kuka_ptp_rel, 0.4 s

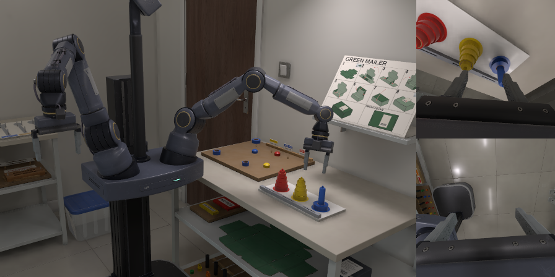R joints 33 -10 3 102 -17 78 -28, 282 -429 326, 0 0 -100, 0 -100 0, 110. L joints 25 44 -25 60 20 71 67, 517 506 145, 14 -28 -95, 90 44 1, 64. Torso joints 540. Base. Camera 1526 -768 754, -77 56 -30, 59 81 1

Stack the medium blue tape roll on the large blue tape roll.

R: PTP_REL {A1 -0.01, A2 0.06, A3 0.02, A4 -0.02, A5 -0.01, A6 -0.01, A7 0.04}
L: PTP_REL {A1 -1.18, A2 -9.02, A3 -8.74, A4 16.73, A5 -7.29, A6 -11.78, A7 -7.85}
